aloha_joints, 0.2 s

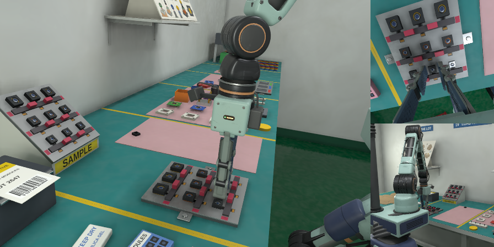R joints -31 31 -1 119 1 30 28, 397 210 29, 1 0 -100, 2 -100 0, 28. Torso joints 307. Base. Camera 330 708 330, 28 -90 -34, -94 -32 8
[-0.539, 0.534, -0.021, 2.073, 0.022, 0.528, 0.487, 0.20, 0.307, 0.000, 0.000, 0.000]

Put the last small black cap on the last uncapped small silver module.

[-0.539, 0.524, -0.022, 2.073, 0.022, 0.537, 0.487, 0.20, 0.308, 0.000, 0.000, 0.000]
